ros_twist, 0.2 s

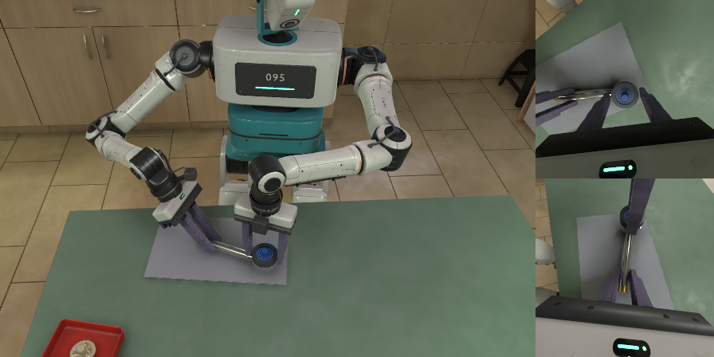R 457 -132 24, 17 54 -82, 95 -30 -1, 23. L 500 2 49, 0 -1 -100, 25 97 -1, 68. Base. Camera 1171 42 926, -73 -4 -69, -7 100 1

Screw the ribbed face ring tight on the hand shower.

right_twist: {linear: {x: 0.000, y: 0.000, z: 0.000}, angular: {x: 0.00, y: 0.00, z: 0.00}}
right_gripper: {position: 0.000}
left_twist: {linear: {x: -0.001, y: 0.001, z: -0.004}, angular: {x: 0.00, y: 0.00, z: 0.03}}
left_gripper: {position: 0.028}
cmd_vel: {linear: {x: 0.000, y: 0.000}, angular: {z: 0.00}}
